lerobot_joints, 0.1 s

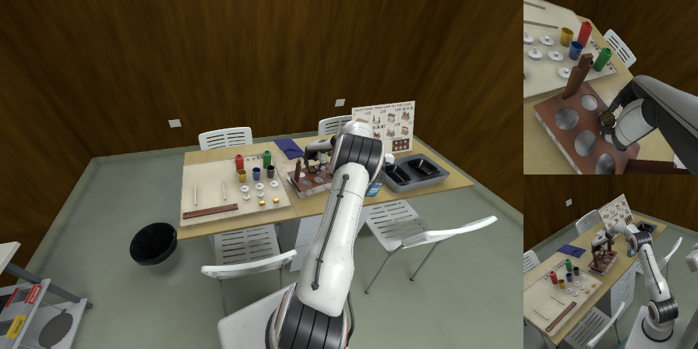R joints 48 52 66 25 64 -106, 639 -442 85, -1 1 -100, 95 31 -1, 23, tips 22 35 176, 22 96 178, 9 64 89, -14 61 79, -31 59 72. Torso joints 473. Base. Head -24 43. Camera 17 121 794, 66 -29 -69, -40 -91 0
{"j1.pos": 47.6, "j2.pos": 51.7, "j3.pos": 65.6, "j4.pos": 24.5, "j5.pos": 64.1, "j6.pos": -105.6, "grip.pos": 17, "thumb_x.pos": 21.7, "thumb_y.pos": 35.4, "thumb_z.pos": 176.3, "index_x.pos": 21.8, "index_y.pos": 96.1, "index_z.pos": 177.9, "middle_x.pos": 9.1, "middle_y.pos": 64.2, "middle_z.pos": 89.0, "ring_x.pos": -14.0, "ring_y.pos": 61.1, "ring_z.pos": 79.2, "little_x.pos": -31.1, "little_y.pos": 59.2, "little_z.pos": 71.7, "t1.pos": 472.9, "forward.pos": 0.0, "left.pos": 0.0, "turn_left.pos": 0.0, "pan.pos": -23.9, "tilt.pos": 43.5}

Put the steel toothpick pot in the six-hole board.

{"j1.pos": 47.5, "j2.pos": 51.6, "j3.pos": 65.7, "j4.pos": 24.2, "j5.pos": 64.0, "j6.pos": -105.3, "grip.pos": 7, "thumb_x.pos": 21.7, "thumb_y.pos": 34.4, "thumb_z.pos": 176.3, "index_x.pos": 21.8, "index_y.pos": 97.1, "index_z.pos": 177.9, "middle_x.pos": 9.1, "middle_y.pos": 64.2, "middle_z.pos": 88.9, "ring_x.pos": -14.2, "ring_y.pos": 61.5, "ring_z.pos": 78.9, "little_x.pos": -30.5, "little_y.pos": 59.2, "little_z.pos": 71.7, "t1.pos": 472.8, "forward.pos": 0.0, "left.pos": -0.3, "turn_left.pos": 0.0, "pan.pos": -24.0, "tilt.pos": 43.5}
